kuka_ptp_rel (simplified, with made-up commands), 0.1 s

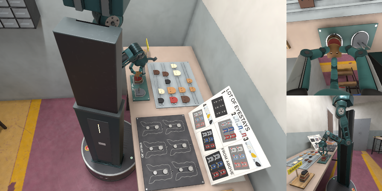R joints 52 -23 144 22 -87 150, 236 -134 88, 0 0 -100, -96 28 0, 31, tips 0 -23 152, 21 12 152, -21 12 152. Torso joints 776. Base. Camera -618 -240 979, 60 4 -80, 19 -98 10

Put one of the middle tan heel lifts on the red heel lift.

PTP_REL {A1 -0.78, A2 -0.36, A3 -0.37, A4 -0.79, A5 0.72, A6 0.21}
GRIP(16.5)
